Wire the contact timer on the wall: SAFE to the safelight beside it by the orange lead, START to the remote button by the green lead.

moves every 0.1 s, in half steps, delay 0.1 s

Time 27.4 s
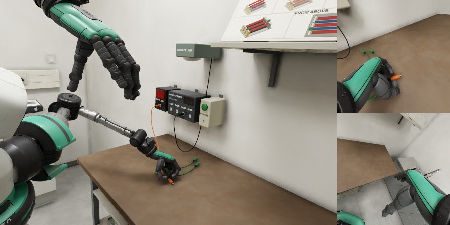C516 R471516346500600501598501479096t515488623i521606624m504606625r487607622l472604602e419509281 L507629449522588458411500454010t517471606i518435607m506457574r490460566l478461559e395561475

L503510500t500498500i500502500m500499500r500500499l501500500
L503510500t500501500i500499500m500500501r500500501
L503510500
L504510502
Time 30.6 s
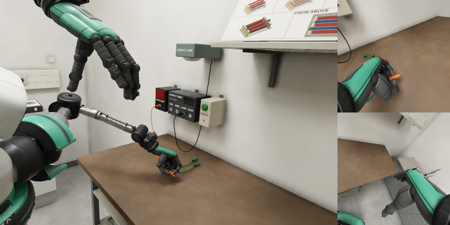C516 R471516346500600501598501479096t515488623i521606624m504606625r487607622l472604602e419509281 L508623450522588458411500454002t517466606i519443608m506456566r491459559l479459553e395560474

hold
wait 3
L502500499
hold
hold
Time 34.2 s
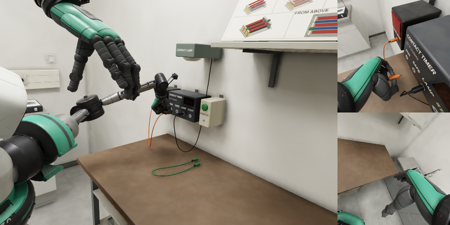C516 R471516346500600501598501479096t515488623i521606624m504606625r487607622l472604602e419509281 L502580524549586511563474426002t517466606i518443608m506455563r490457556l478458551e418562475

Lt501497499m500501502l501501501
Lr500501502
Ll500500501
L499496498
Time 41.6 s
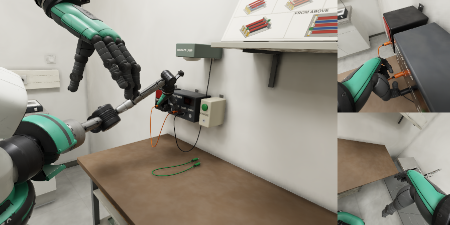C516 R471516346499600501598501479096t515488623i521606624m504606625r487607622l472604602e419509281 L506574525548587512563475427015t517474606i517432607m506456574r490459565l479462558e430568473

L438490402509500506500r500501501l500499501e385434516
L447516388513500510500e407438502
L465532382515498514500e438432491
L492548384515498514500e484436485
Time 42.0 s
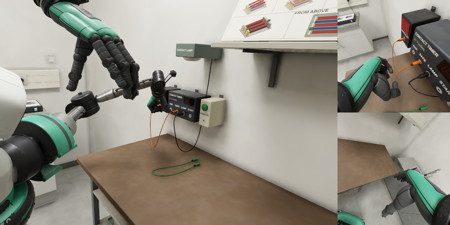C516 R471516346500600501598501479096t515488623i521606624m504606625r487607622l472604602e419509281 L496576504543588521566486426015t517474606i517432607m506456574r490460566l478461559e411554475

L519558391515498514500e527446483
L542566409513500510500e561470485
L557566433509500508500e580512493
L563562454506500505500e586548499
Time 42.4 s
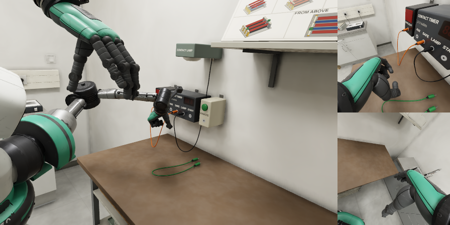C516 R471516345500600501598501479096t515488623i521606624m504606625r487607622l472604602e419509281 L502588486536588531567499426015t517474606i517432607m506456574r490460566l478461559e421549472

L559558472502498503500e572546497
L555552484e560502483
L556546488e553458468
L566550491e566442451
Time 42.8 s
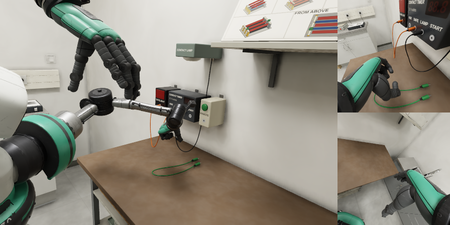C516 R471516346500600501598500479096t515488623i521606624m504606625r487607622l472604602e419509281 L514599482534588532568501426015t517474606i517432607m506456574r490460566l478461559e434550468

L580564498e583460441
L591578505
L590584513
L573578518
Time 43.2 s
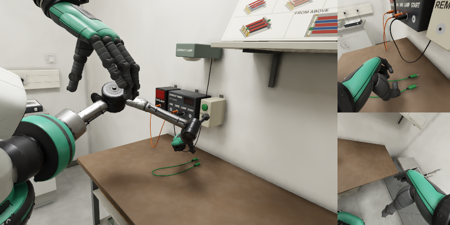C516 R471516345500600501598501479096t515488623i521606624m504606625r487607622l472604602e419509281 L531615482533589532568501427015t517474606i517432607m506456574r490460566l478461559e453547456

L554566520
L537552517
L526540515e533520473
L517526510
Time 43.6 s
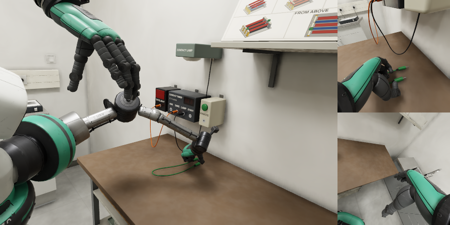C516 R471516346500600501598500479096t515488623i521606624m504606625r487607622l472604602e419509281 L540627485534589532568501426015t517474606i517432607m506456574r490460566l478461559e463553449

L508510504
hold
hold
hold
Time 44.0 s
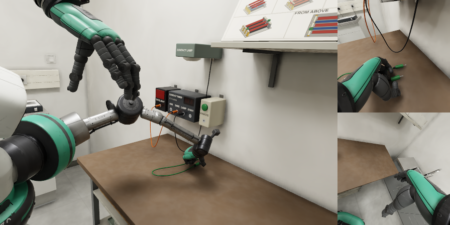C516 R471516346500600501598501479096t515488623i521606624m504606625r487607622l472604602e419509281 L541628486534588532567500426015t517474606i517432607m506456574r490460566l478461559e464554448

hold
L500500500t500499500
L501502502500502500500t500497499i500503499m500500499r500500499
L501504502502504499500t500498500i500502500m499500500r500500501
L501506502502506499500t500499500i500501500r500500501
L500506500t500496499i500503499m500500498r500500499l501500499
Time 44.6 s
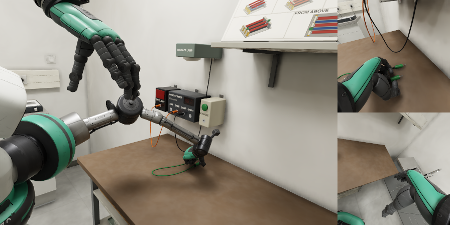C516 R471516346500600501598501479096t515488623i521606624m504606625r487607622l472604602e419509281 L541629486535588532566500425012t517472606i517434607m506456574r490460566l478461559e463554449

L498508501t500501500i500500501m501500500r499500500l501500500
L497510502t500498499i500503499m501500500r500500499
L497510502t500501501i500500501m500500502r500500501l500500501
L497510502t500499500i500502500m499500500r501500500
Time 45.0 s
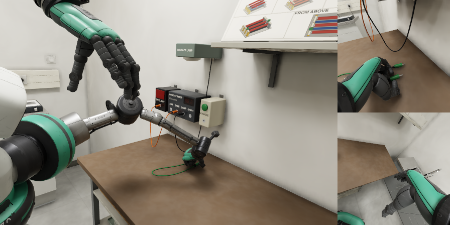C516 R471516346500600501598501479096t515488623i521606624m504606625r487607622l472604602e419509281 L541631486536588531565500424009t517470606i518436607m507457573r490460566l479461559e463555449

L497510502t501501501i500499501m500500501r500500501
L498510504
L498510504t500501500
L497510502
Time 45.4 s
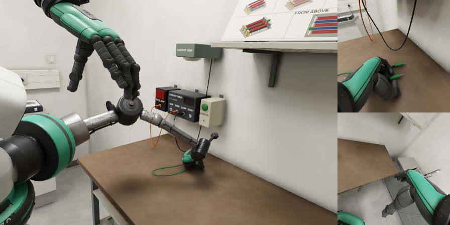C516 R471516346500600501598501479096t515488623i521606624m504606625r487607622l472604602e419509281 L540633487536588531565500424010t518471607i518435608m507457574r490460567l479461560e464556449

L497510502
L497510502
L500500500
L498500501
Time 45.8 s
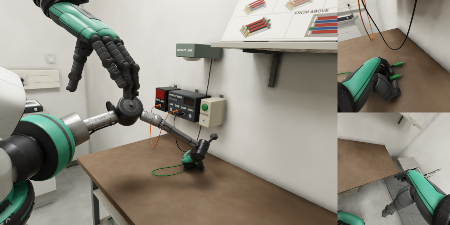C516 R471516345500600501598500479096t515488623i521606624m504606625r487607622l472604602e419509281 L540634487536588531565500424011t518471606i518435608m507457574r490460567l479461560e464556449

Li499500500
L498500501
Lt499499501
hold
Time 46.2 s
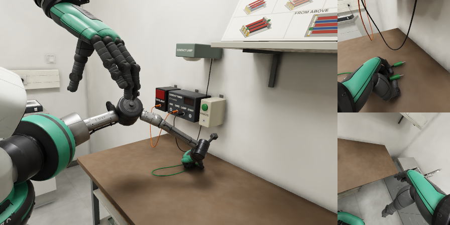C516 R471516345500600501598501479096t515488623i521606624m504606625r487607622l472604602e419509281 L540634487536588531565500424011t518471606i517435608m507457575r490460567l479461560e463556449

Lt499498501i500502500
Lt500495500i501505500
L498502501
Li501505500
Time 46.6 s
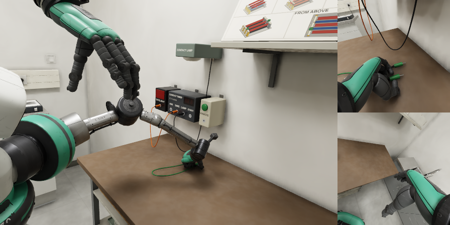C516 R471516345500600501598501479096t515488623i521606624m504606625r487607622l472604602e419509281 L540633487536588531565500424006t518468607i518438608m507457575r490460567l479461560e463556449

Li500505500
Lt499503500i500503500
Lt499499499i500503499m500500499r500500499l500500499
Lt500495498i501505497m500500497r500500497l500500497
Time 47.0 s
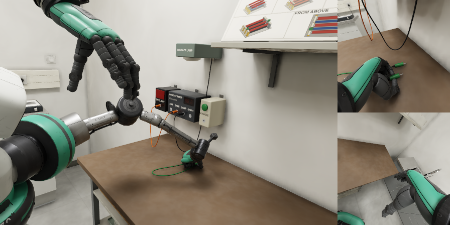C516 R471516346500600501598501479096t515488623i521606624m504606625r487607622l472604602e419509281 L540634487536588531565500424004t518468606i518442608m507457574r490460567l479461560e463556449

L500500500t500492497i501507496
L500490500m500500497r500500497l501500497
L500480500t500494498i501506498m500500497r500500497
L502466499t501497499i501503499m500500497r500500497l501499498
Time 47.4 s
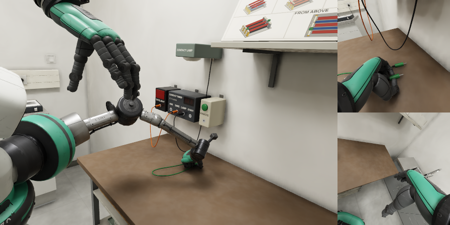C516 R471516346500600501598501479096t515488623i521606624m504606625r487607622l472604602e419509281 L540632487536588531565500424002t517466606i519443607m507456570r490460562l479461556e463555450

L499460498m500500497r500500497l500500498
L499460498m500500497l500500498
L500468500t500497498r500499498l500499498
L500480500m500499498l500499499
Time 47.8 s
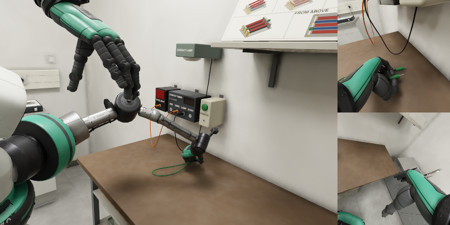C516 R471516346500600501598501479096t515488623i521606624m504606625r487607622l472604602e419509281 L540625487536588531565500424002t518467607i519443608m507456567r490460560l479460554e461552451

hold
hold
hold
hold
L492478493
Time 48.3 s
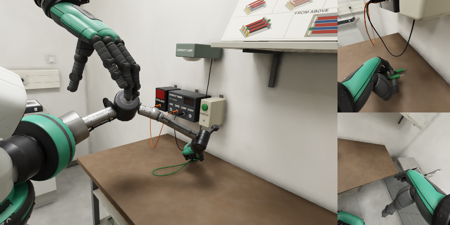C516 R471516346500600501598501479096t515488623i521606624m504606625r487607622l472604602e419509281 L540624487536588531565500424002t518466606i519443608m507455565r490459559l479459553e461551451

L483454487
L478428484
L479412485i500504498m500500501r499499500
L486392491498498501500
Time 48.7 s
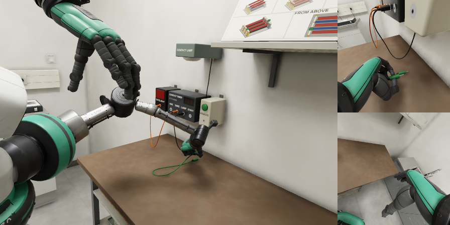C516 R471516346500600501598501479096t515488623i521606624m504606625r487607622l472604602e419509281 L537613485536588531565500424002t518466606i519443608m507455565r490459559l479459553e455545454

L493378500t500496498i500505497m500500499r500499499
L499370508498494501500i501505497l500499499
L494374509497492502500t500495498i501506497m500500498r500499498
L466400491497492502500t501494497m500500498l500499499
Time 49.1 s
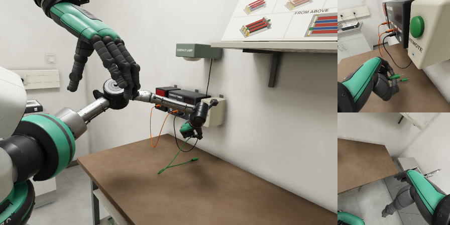C516 R471516346500600501598501479096t515488623i521606624m504606625r487607622l472604602e419509281 L535588485535589531567500426002t517466606i518443608m507455565r490458558l478459552e451538452

L440434472498492504500i501507497l500500499
L458476484r500499499
L494506509498496501500
L521520525i501506497
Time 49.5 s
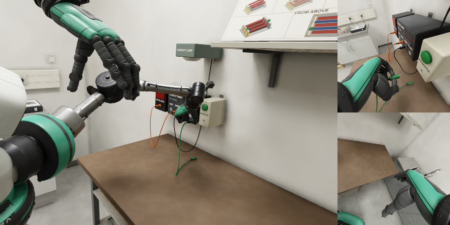C516 R471516346500600501598500479096t515488623i521606624m504606625r487607622l472604602e419509281 L527577483532590531570500428002t518466606i518443608m507455563r490457556l478458551e446535454

L528516524t500497499i501504498
L519508516t500498499i500503498m500500501r500500501
Lm500500502r500501501l501501501
L497498500502500499500i501503498r500501502
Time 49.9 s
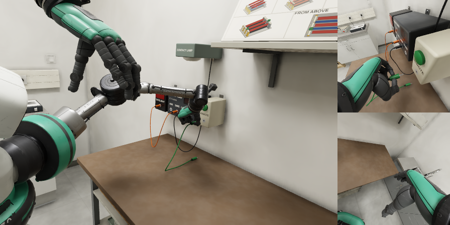C516 R471516346500600501598501479096t515488623i521606624m504606625r487607622l472604602e419509281 L532580487531590530570499429002t517467607i518443608m507455564r490457557l478458551e450537453

Ll501500501
L500500500
hold
hold
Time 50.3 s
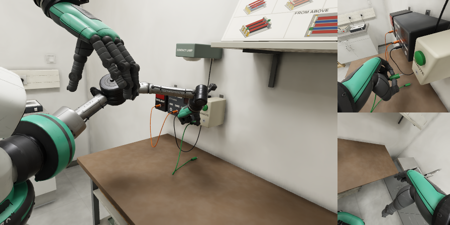C516 R471516346500600501598501479096t515488623i521606624m504606625r487607622l472604602e419509281 L531580487532590531571500429002t517466607i519443608m507455565r490458558l479459552e450537453

hold
hold
hold
hold
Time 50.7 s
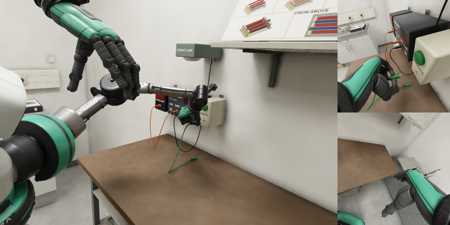C516 R471516346500600501598501479096t515488623i521606624m504606625r487607622l472604602e419509281 L531580487532590531571500429002t517466607i519443608m507455565r490458558l479459553e450537453

hold
hold
hold
hold
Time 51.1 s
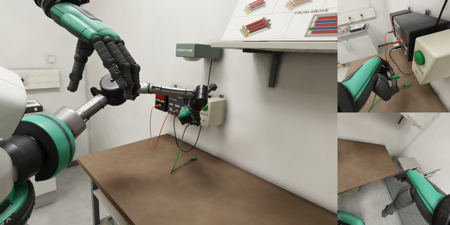C516 R471516346500600501598501479096t515488623i521606624m504606625r487607622l472604602e419509281 L532580487532590531571500429002t517466607i519443608m507455565r490458558l479459553e450537453

hold
L510498507500502500500
L520500513498504501500
L525500517498506501500
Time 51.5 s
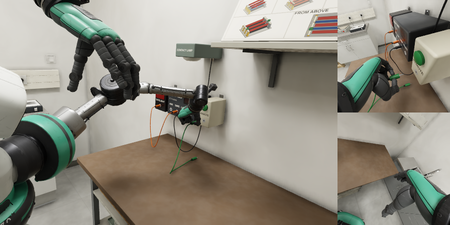C516 R471516346500600501598501479096t515488623i521606624m504606625r487607622l472604602e419509281 L533580488532590531570500428002t517466607i519443608m507455565r490458558l479459553e451537452

L522500516
L518500514500504500500
L514500512
L513498510
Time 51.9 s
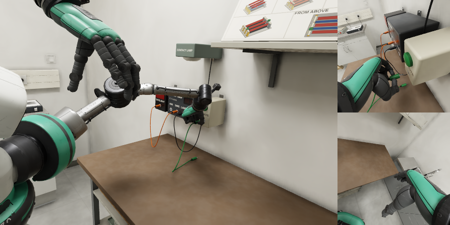C516 R471516346500600501598501479096t515488623i521606624m504606625r487607622l472604602e419509281 L537580491532590529568499426002t517466607i519443608m507455565r490458558l479459553e455539449

L510498507
L508498507
L506500505
L506500505
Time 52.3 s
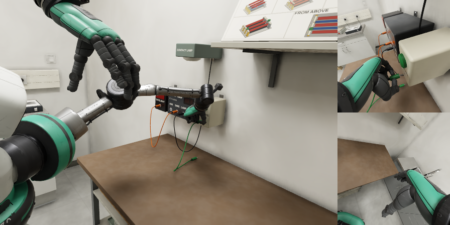C516 R471516346500600501598501479096t515488623i521606624m504606625r487607622l472604602e419509281 L539580492532590529568499426002t517466607i519443608m507455565r490458558l479459553e457540448

L506498505
hold
hold
Lt501497498i500504498m500500501l500500501
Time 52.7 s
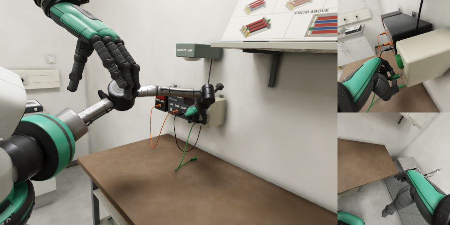C516 R471516346500600501598501479096t515488623i521606624m504606625r487607622l472604602e419509281 L540580493533590529567499426002t517466606i519443608m507455565r490458558l479459553e458540447

hold
Lt501496498i501505498
Lt501492496i501508496
L501500502500498503500t502488494i503512493l500500499
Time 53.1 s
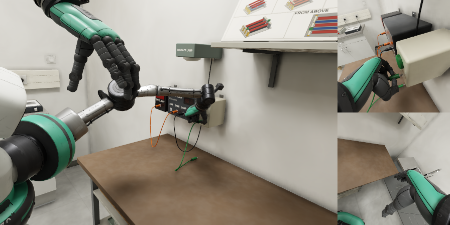C516 R471516346500600501598501479096t515488623i521606624m504606625r487607622l472604602e419509281 L540580493533590529567499426002t517466606i519443608m507455566r490458559l479459553e458540447

L502500503t502487494i503512493m500500498r500500498
L506500505t502485492i503514492r500499498l500500498
L510502507t503483490i504516490
L512502509t503480489i504519488m500500499l500499499
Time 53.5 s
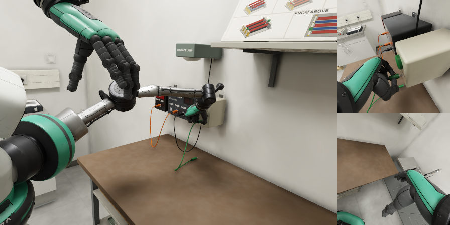C516 R471516345500600501598501479096t515488623i521606624m504606625r487607622l472604602e419509281 L541580493531590529568500427001t517465606i519443607m507455564r490457557l478459552e460541445

L512502509t504478486i505521485r499500499
L512502509t505476484i506523483
L513504510t506474482i506525480
L515504514
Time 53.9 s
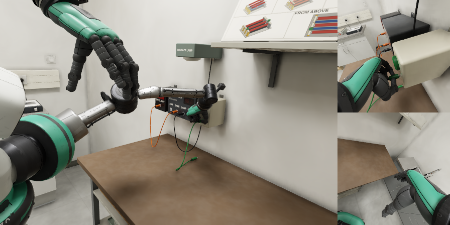C516 R470516345500600501598500479096t515488623i521606624m504606625r487607622l472604602e419509281 L542580494531590529568500427001t516465605i518443608m507455563r490457556l478458551e462543444

L518504514
L518504514
L502504503
hold
